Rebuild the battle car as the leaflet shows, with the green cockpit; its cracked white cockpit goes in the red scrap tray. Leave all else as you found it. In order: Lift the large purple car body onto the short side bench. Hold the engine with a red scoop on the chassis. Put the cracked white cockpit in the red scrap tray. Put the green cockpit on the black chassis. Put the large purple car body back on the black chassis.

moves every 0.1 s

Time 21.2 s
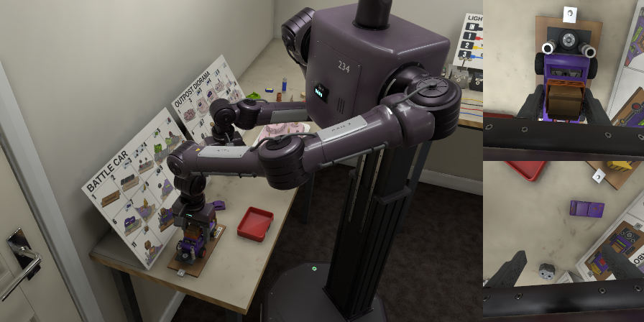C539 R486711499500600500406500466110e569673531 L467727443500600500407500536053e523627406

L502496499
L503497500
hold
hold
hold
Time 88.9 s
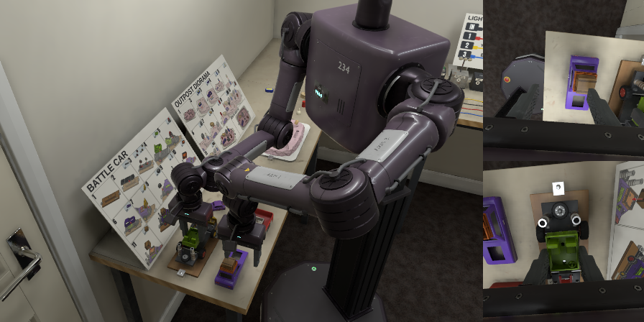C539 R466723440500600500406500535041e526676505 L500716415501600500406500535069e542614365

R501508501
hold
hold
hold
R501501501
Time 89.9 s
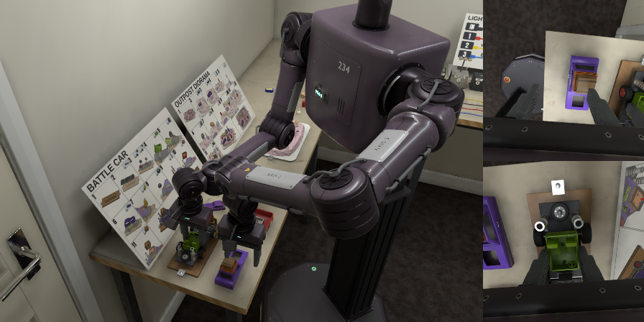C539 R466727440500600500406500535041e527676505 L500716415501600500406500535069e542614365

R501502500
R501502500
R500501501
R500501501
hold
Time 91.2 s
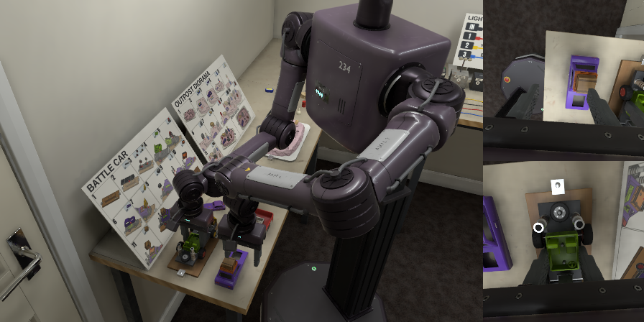C539 R466728440500600500406500535041e528676504 L500716415501600500406500535069e542614365

R501507501
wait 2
R501505501
R501503501
R501501501
R501499501
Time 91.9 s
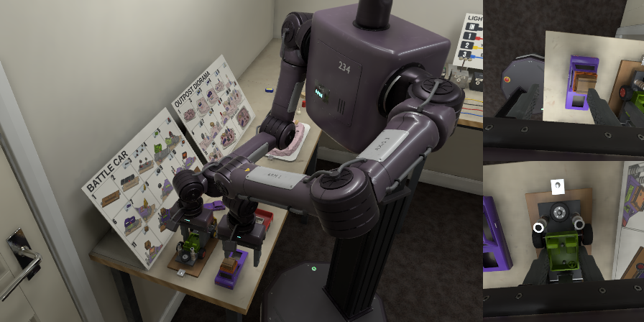C539 R466728440500600500406500535041e528676505 L500716415501600500406500535069e542614365

R500497501
R500496501
hold
R500498500500500501500
hold
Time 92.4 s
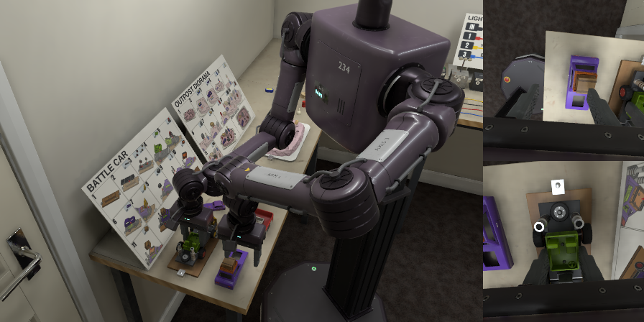C539 R466728440500600500406500535041e527676505 L500716415501600500406500535069e542614365

hold
R500497501
R500495501
R500493501
R501493501
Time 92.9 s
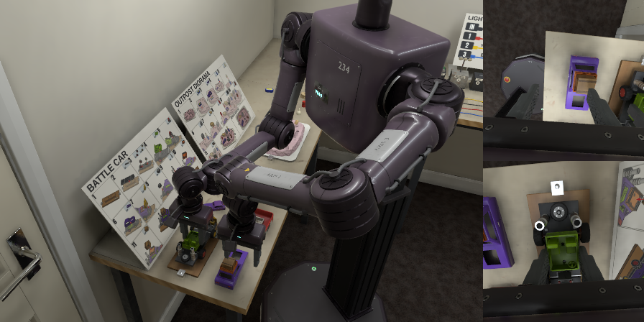C539 R465726440500600500406500535041e527676505 L500716415501600500406500535069e542614365

R502494501
R502495501
hold
hold
hold
R501501500
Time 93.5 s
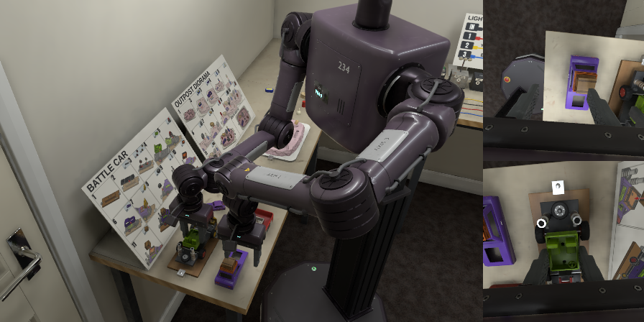C539 R466724440500600500406500535041e527676506 L500716415501600500406500535069e542614365

R501502500
R501503501
R501503501
R500503501
R500503501
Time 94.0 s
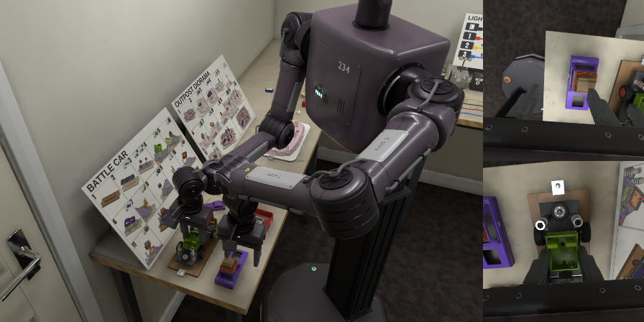C539 R466726440500600500406500535041e527676505 L500716415501600500406500535069e542614365

R501503501
R502504501
R501504501
R500503500
hold
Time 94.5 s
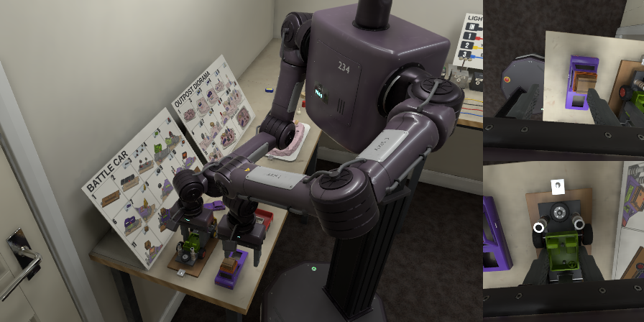C539 R466728440500600500406500535041e528676505 L500716415501600500406500535069e542614365

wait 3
R501501501
R501502501
R501503502
R501505502
R501506502
R501508502
R501509502
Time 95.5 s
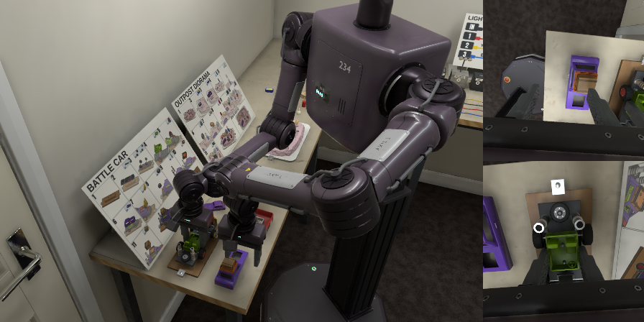C539 R466728440500600500406500535041e527676504 L500716415500600500406500535069e542614365

R501510503
R501511503
hold
hold
R501509502
R501506502
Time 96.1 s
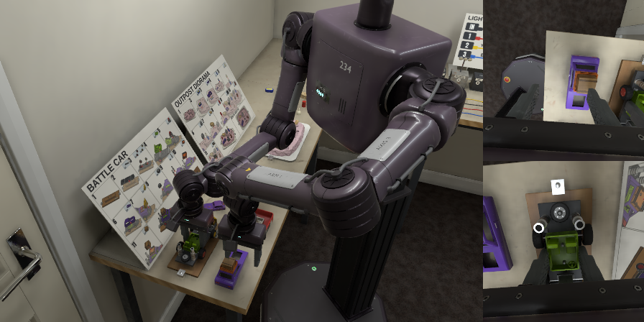C539 R466728440500600500406500535041e527676504 L500716415501600500406500535069e542614365

R501504502
R500501501
R500498501
R500496501
R500496501
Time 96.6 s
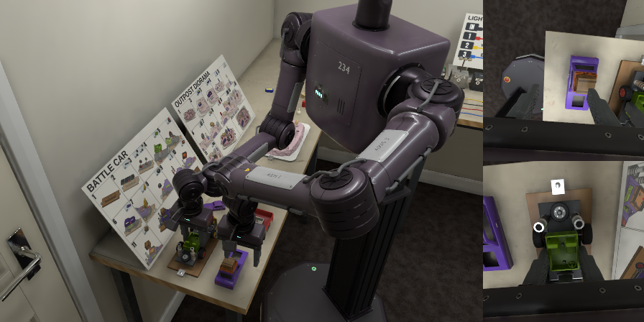C539 R466728440500600500406500535041e527676505 L500716415501600500406500535069e542614365

hold
hold
hold
R500497501
R501494501
R501493500
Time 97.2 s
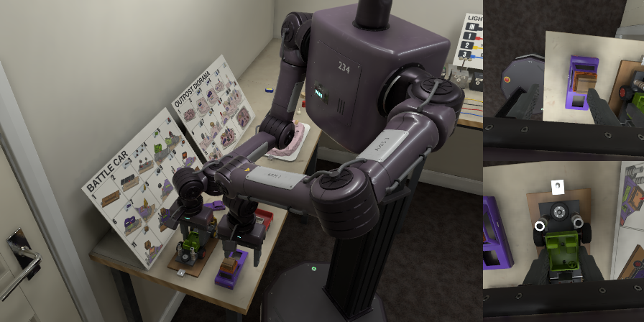C539 R466726440500600500406500535041e527676505 L500716415501600500406500535069e542614365

R501494501
R501496501
hold
R501502501
R501504501
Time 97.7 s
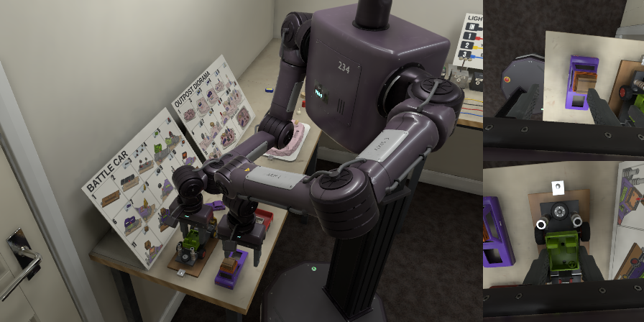C539 R466725440500600500406500535041e527676505 L500716415501600500406500535069e542614365

R501504501
R500504501
R501504501
R501503501
R500503501
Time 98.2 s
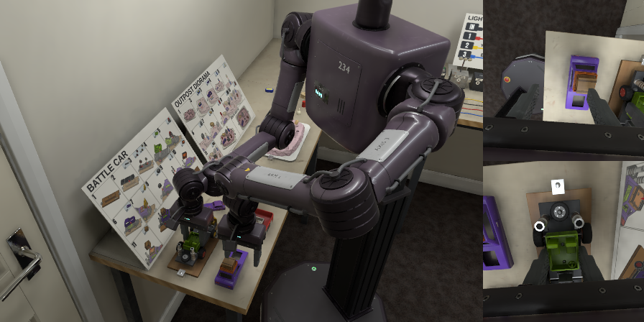C539 R466728440500600500406500535041e527676505 L500716415501600500406500535069e542614365

R501503500
R501503500
R501503501
R500504501
R500505501
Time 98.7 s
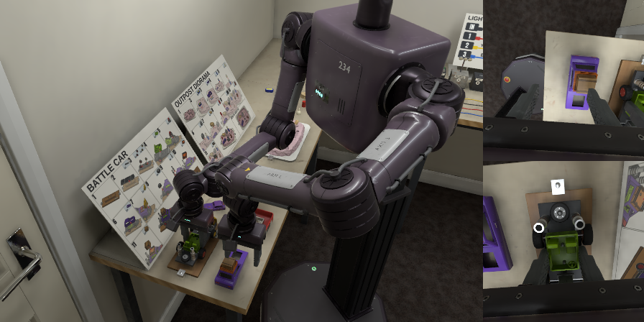C539 R466728440500600500406500535041e527676504 L500716415501600500406500535069e542614365

R500506501
hold
hold
R501504501
R501503501
R501502501
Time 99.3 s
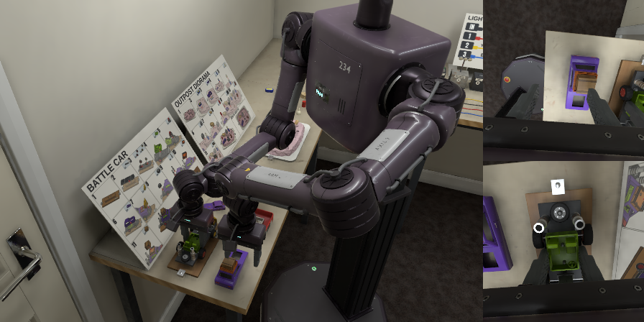C539 R466728440500600500406500535041e527676504 L500716415501600500406500535069e542614365

R501500501500500500515
R501500501500500500511
hold
hold
hold
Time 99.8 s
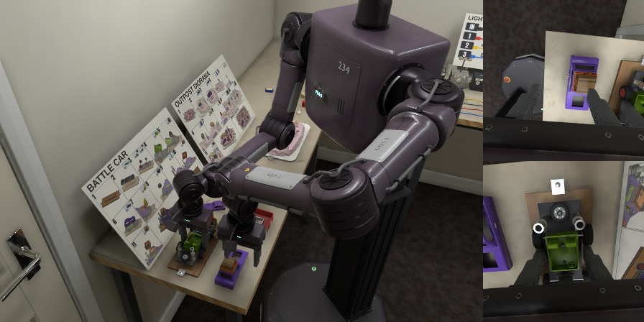C539 R466729440500600500406500535056e528676505 L500716415501600500406500535069e542614365

hold
hold
hold
R500493501
R500485501
R500478500500500500504
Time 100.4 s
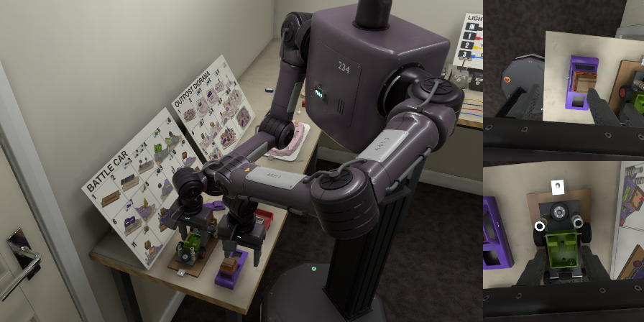C539 R466726440500600500406500535052e527676505 L500716415501600500406500535069e542614365

R502474503500500500500
R506474513
R511477525500500500540
R515484531500499500540e512505524
R516491533500498500540 L501499502500500500506
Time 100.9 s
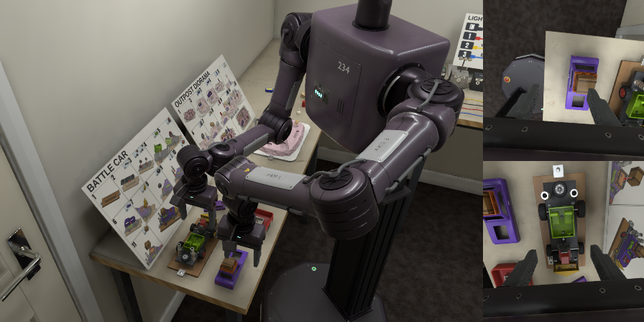C539 R469714447499600500406499535077e528677515 L500716415501600500406500535069e542614365

R516494534 L498500504
R515495535500498500500 L493500506
R515496535 L489501510
R515497536501498499500 L487502513499500500497
R516497537501498499500 L487504513
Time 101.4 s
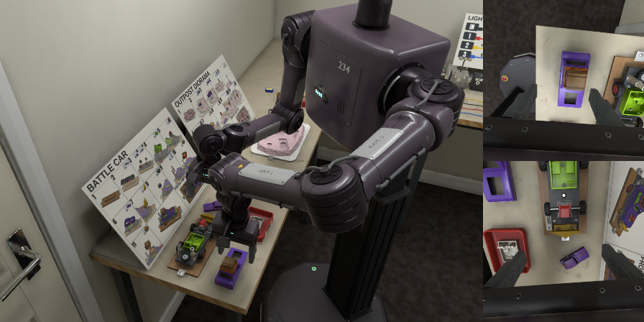C539 R478711468500600500405500531110e538678530 L495717419501600500406501535075e538615369

R517497538500498500500 L488506511500501501500
R518497538500497500500 L493509506500501501507
R518498538 L499511501
R516499534501498500500 L501515499
R514499530 L501519499
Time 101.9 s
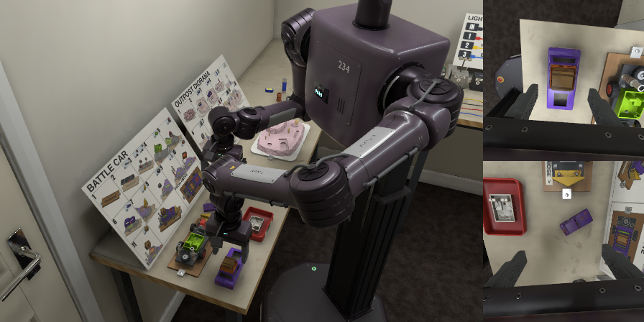C539 R486710488500600500404500527110e554674543 L492723422501600500407501536072e535618374

R510500523 L501521499
R506500516500499500500 L501520500
R504500509 L501516500
L500512500
R501499500 L501506500
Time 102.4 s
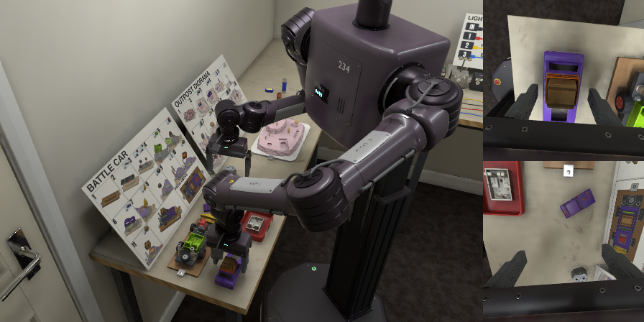C539 R489710496500600500403500526110e561672546 L491733422501600500407501536072e535624377

hold
hold
hold
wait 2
R502499499
hold
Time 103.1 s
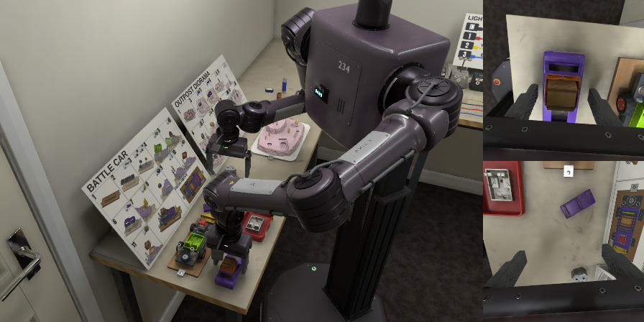C539 R489710496500600500403500525110e561672546 L492733422500600500407500536072e535624377

hold
hold
L502502500500500500494
L502504500
L502505500
L502504499
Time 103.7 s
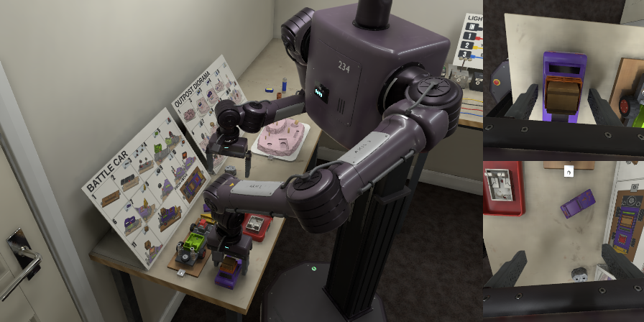C539 R489710496500600500403500526110e561672546 L492735422500600500407501536068e535625377

L503503499
L503502499500500500496
L502501500
hold
L501500500
hold
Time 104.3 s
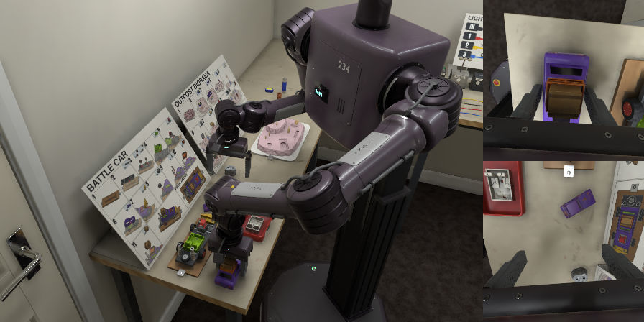C539 R489710496500600500403500526110e561672546 L492736422501600500407501536062e535626377

L501499500500500500495
L501500499
hold
hold
L501499500500500500460
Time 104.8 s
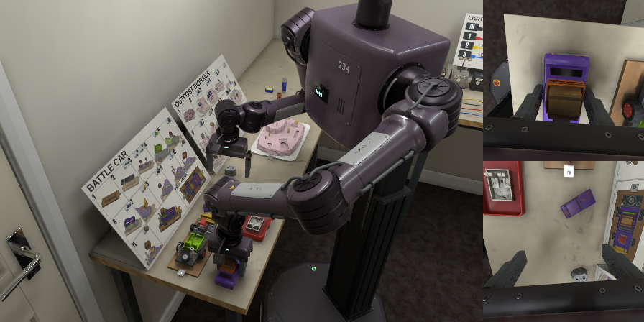C539 R489710496500600500403500526110e561672546 L492736421501600500407501536054e535626377

L501499500500500500460
L501499500500500500490
L501499500500500500490
L501499500500500500490
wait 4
L501494500
L501488499500500501500
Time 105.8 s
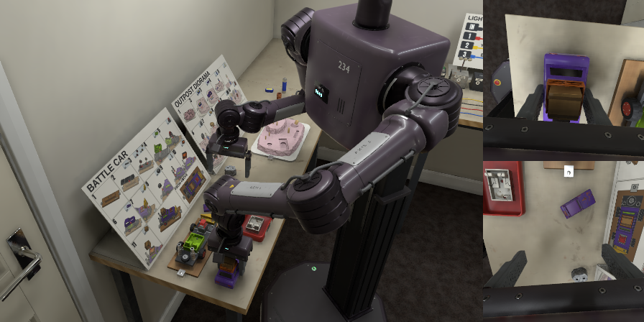C539 R489710496500600500403500526110e561672546 L492736422501600500407501536053e535626377

L501482499e500488494
L501476499
L498471501
L494469503
L489472506
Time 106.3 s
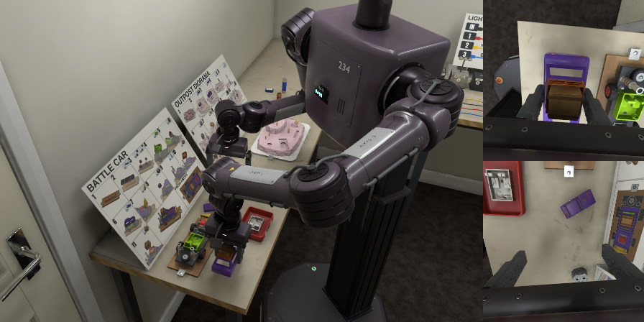C539 R490710496500600500403500526110e561672546 L490721422500600500407500536053e535618374

R501500500 L485477511
L480483515
L476488517
L474491519
L473493522
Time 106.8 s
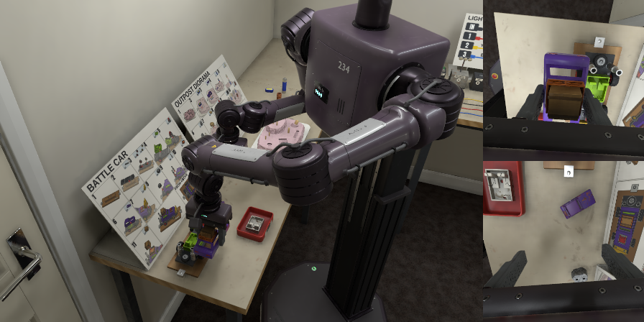C539 R489710496500600500403500526110e561672546 L477714431501600500407501536053e528615384

L476496524
L480499525
L485500523
L489501519
L494504511
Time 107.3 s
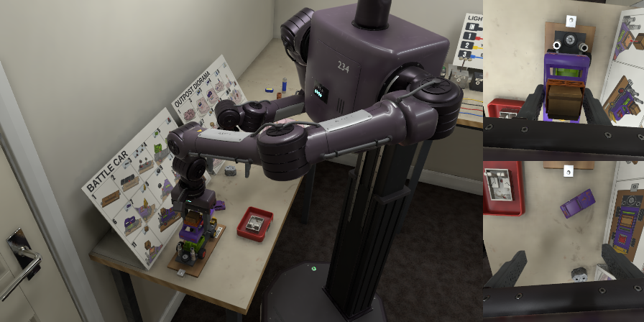C539 R489710496500600500403500526110e561672546 L467714443500600500407501536053e521616400

L498507504
R501499499 L500505500
hold
hold
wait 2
L502500500
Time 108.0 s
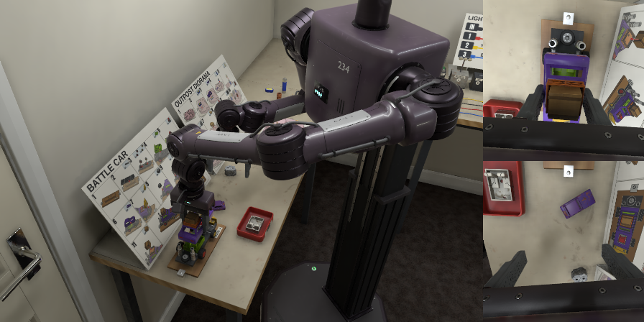C539 R489710496500600500403500526110e561672546 L467716444500600500407500536053e521618403

L502503500
L502506499
L502507499
L502508499
L502509499
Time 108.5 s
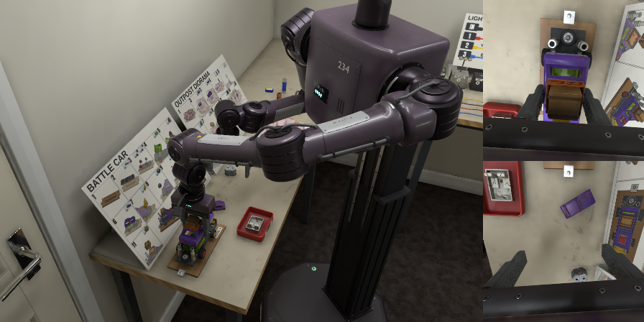C539 R489710496500600500403500526110e561672546 L467720444500600500407500536053e521620404

L501509498
L501507498
L502505499
L502503499
L502501499
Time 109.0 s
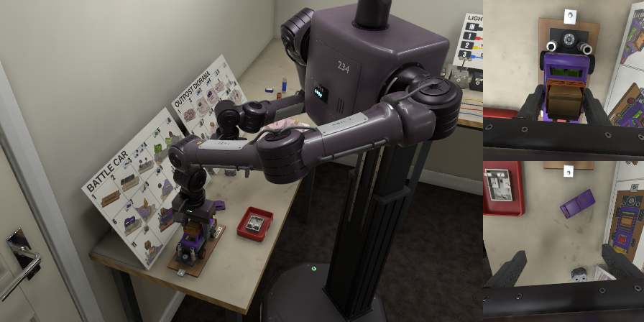C539 R489710496500600500403500526110e561672546 L467724443500600500407500536053e522622405

hold
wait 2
L501499500
L501500500
L501501500
L501501500
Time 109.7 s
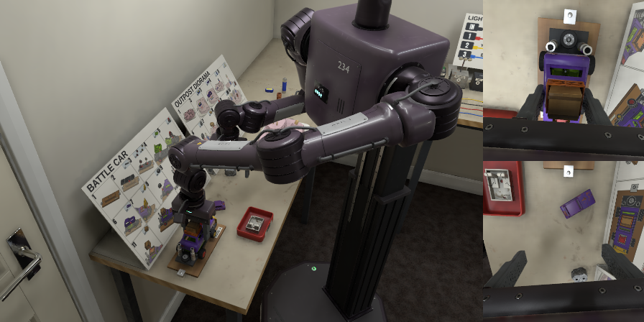C539 R489710496500600500403500526110e561672546 L467725443500600500407500536053e522623405

L501502500
L501502500
L502502500
L502501500
hold
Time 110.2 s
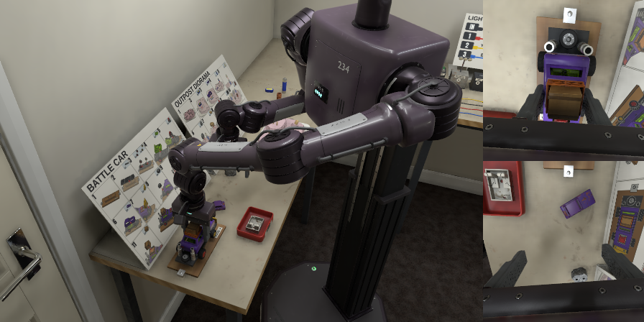C539 R489710496500600500403500526110e561672546 L467726443500600500407500536053e522623406

L501499499
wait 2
L502500500
L502502500
L502503499
L501503499
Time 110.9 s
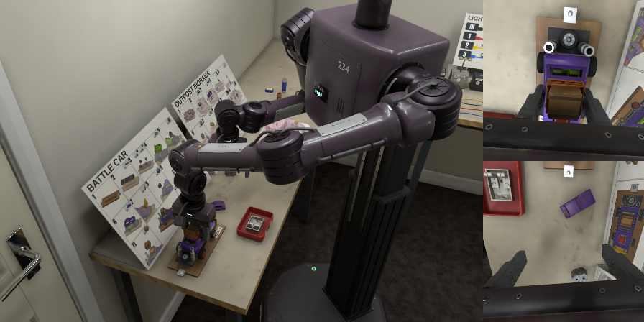C539 R489710496500600500403500526110e561672546 L467727443500600500407500536053e522624407

L501502500
L501502500
L502502499
L502502499
L502502499
